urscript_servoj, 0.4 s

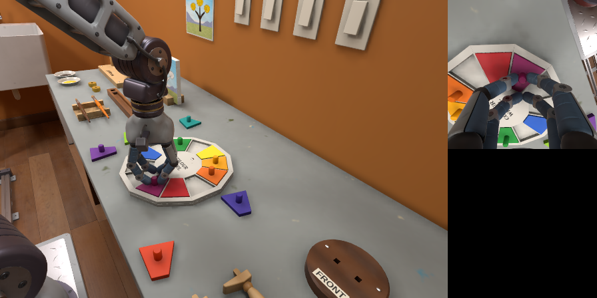R joints -21 -5 135 0 50 -128, 615 116 833, 0 0 -100, -86 51 0, 11, tips 18 -13 147, 18 14 147, -18 7 144, -18 -7 144. Torso joints 188. Camera 452 -352 1201, 51 68 -53, 82 -58 4
servoj([-0.3746, -0.0875, 2.3536, -0.0028, 0.8749, -2.2338])
rq_move(232)
set_thumb([0.018, -0.013, 0.147])
set_index([0.018, 0.014, 0.147])
set_middle([-0.018, 0.007, 0.144])
set_ring([-0.018, -0.007, 0.144])
set_torso([0.188])

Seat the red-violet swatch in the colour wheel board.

servoj([-0.3700, -0.1077, 2.3406, -0.0026, 0.9086, -2.2301])
rq_move(215)
set_thumb([0.018, -0.019, 0.147])
set_index([0.018, 0.020, 0.147])
set_middle([-0.018, 0.012, 0.144])
set_ring([-0.018, -0.012, 0.144])
